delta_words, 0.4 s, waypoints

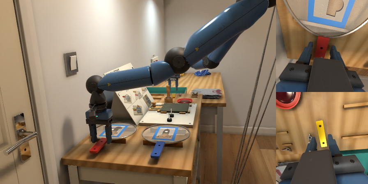R 222 389 1683, -3 99 -14, -98 -1 20, 36. L -171 403 923, 0 100 0, 96 0 -28, 54. Base. Camera 443, -1 23 97, 100 6 0

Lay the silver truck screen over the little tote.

R right 0 L down 14 away 1 tipaway 0 B500500500
